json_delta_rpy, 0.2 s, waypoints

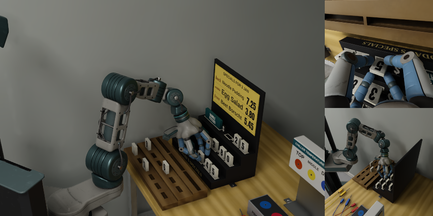R 545 -275 69, 4 -47 -88, 98 19 -6, 39, tips 0 -29 157, 29 0 157, 0 29 158, -29 0 158. Base. Camera -805 -851 1101, 76 42 -49, 49 -87 0

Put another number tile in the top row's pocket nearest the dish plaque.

{"arm": {"position": {"x": 0.0, "y": 0.0, "z": 6.9}, "grip": 0.20, "thumb": {"thumb_x": 0.0, "thumb_y": 4.0, "thumb_z": -1.0}, "index": {"index_x": -5.0, "index_y": 0.0, "index_z": -2.0}, "middle": {"middle_x": 0.0, "middle_y": -6.0, "middle_z": -2.0}, "ring": {"ring_x": 6.0, "ring_y": 0.0, "ring_z": -2.0}}}
